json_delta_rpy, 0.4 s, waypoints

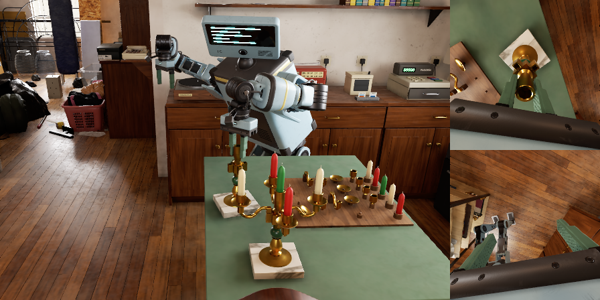R 320 -388 233, 0 0 -100, 0 -100 0, 110. L 565 465 199, 0 0 -100, 27 -96 0, 27. Base. Camera 1362 1376 702, -58 -72 -38, -78 63 1

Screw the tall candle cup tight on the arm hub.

{"right": {"position": {"x": 0.1, "y": 0.3, "z": 0.5}}, "left": {"position": {"x": -0.3, "y": 0.8, "z": 0.0}, "rotation": {"roll": 0.0, "pitch": 0.0, "yaw": -4.5}, "grip": 0.36}, "base": {"forward": -0.1, "left": 0.0, "turn_left": 0.0}}
